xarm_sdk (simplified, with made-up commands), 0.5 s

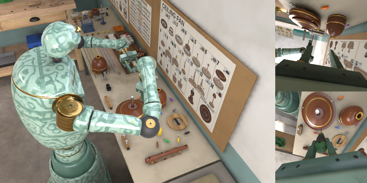R 447 -114 233, 0 0 -100, 83 56 0, 31. L 499 178 184, 10 -95 -30, 99 10 1, 55. Base. Camera 104 -901 1103, 25 67 -70, 93 -36 -1
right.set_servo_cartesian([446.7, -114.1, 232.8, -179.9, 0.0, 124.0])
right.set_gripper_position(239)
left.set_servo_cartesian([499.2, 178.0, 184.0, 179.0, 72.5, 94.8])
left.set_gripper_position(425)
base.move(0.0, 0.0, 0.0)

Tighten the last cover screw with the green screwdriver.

right.set_servo_cartesian([444.5, -112.4, 228.2, -180.0, 0.5, 63.4])
right.set_gripper_position(166)
left.set_servo_cartesian([500.0, 178.1, 183.4, 179.2, 72.5, 95.0])
base.move(0.0, 0.2, 0.0)
